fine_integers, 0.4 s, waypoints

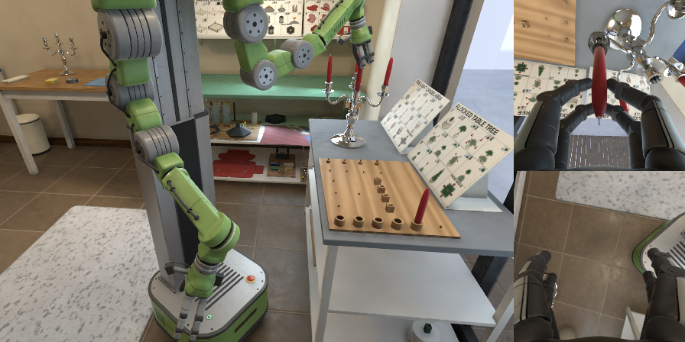R 340 -328 678, -20 -34 -92, -75 66 -8, 126, tips 18 -74 147, 18 74 147, -18 74 147, -18 -74 147. L 279 712 1135, 22 28 -93, -71 71 4, 15, tips 19 15 146, 18 -16 146, -18 -6 143, -18 7 143. Base. Camera 816 -596 1379, -57 66 -49, 76 65 -1
34022,-32812,67781,11333,-25477,3351,12610,1842,-7389,14665,1842,7376,14668,-1842,7375,14669,-1842,-7373,14670,27941,71197,113549,-10665,26006,2548,1550,1863,1525,14634,1842,-1625,14646,-1842,-580,14295,-1842,697,14301,0,0,0

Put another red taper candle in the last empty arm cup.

34025,-32790,67788,11337,-25480,3344,12610,1843,-7381,14668,1842,7362,14675,-1842,7362,14674,-1842,-7362,14674,27956,71110,112515,-10669,26013,2537,109,1863,561,14253,1842,-270,14068,-1842,-169,14124,-1842,372,14160,5,-10,-2
